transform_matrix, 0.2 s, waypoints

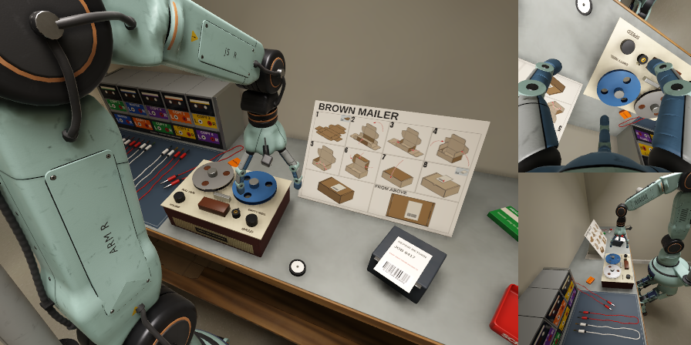R 341 -66 1027, 0 0 -100, 14 99 0, 132, tips 0 -74 147, 64 37 147, -64 37 147. Base. Camera -108 -242 1454, 69 31 -65, 33 -94 -8
matrix: -0.990 0.143 0.001 0.341 0.143 0.990 -0.001 -0.066 -0.001 -0.001 -1.000 1.027; gripper: 0.132; thumb: 0.000 -0.074 0.147; index: 0.064 0.037 0.147; middle: -0.064 0.037 0.147
base: 0.000 0.000 0.000

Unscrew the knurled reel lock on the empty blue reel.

matrix: -0.855 0.519 0.000 0.346 0.519 0.855 -0.001 -0.059 -0.001 -0.001 -1.000 1.032; gripper: 0.116; thumb: 0.000 -0.066 0.146; index: 0.055 0.032 0.146; middle: -0.055 0.032 0.146
